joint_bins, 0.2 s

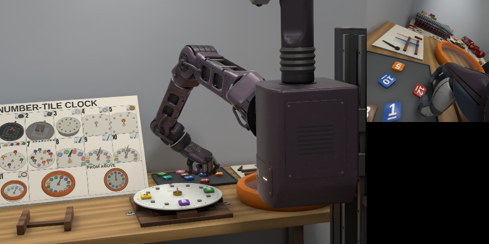R joints -41 119 -40 72 -45 67 -13, 146 -631 807, -10 -24 -97, -94 35 1, 18, tips 14 18 91, 14 61 92, 5 36 62, -8 34 55, -18 33 50. Torso joints 562. Base. Camera 391 1105 1276, -11 -98 -17, -99 12 -4

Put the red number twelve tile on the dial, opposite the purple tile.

119 121 136 119 125 128 127 57 128 128 128 128 128 128 128 128 128 128 128 128 128 128 128 128 128 128 128
